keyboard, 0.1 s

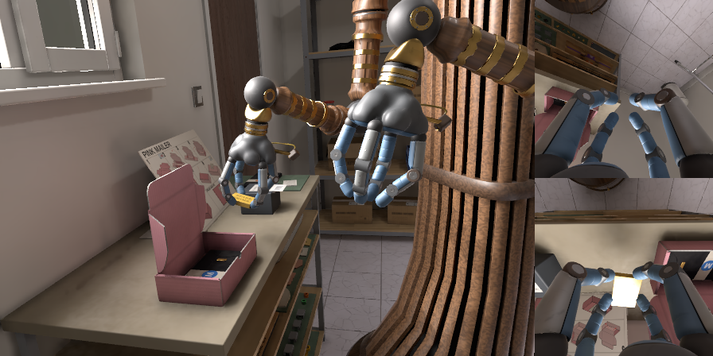R -80 326 1062, -21 98 7, -86 -15 -49, 60, tips 0 -35 177, 37 -2 177, 3 44 179, -41 -3 178. L 153 213 671, -30 95 -9, 83 22 -51, 36, tips 0 28 179, 28 0 179, 0 -28 178, -28 0 179. Base. Camera 454, -2 25 97, 100 8 0

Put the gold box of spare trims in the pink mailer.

R> a7 f2 s22 x15
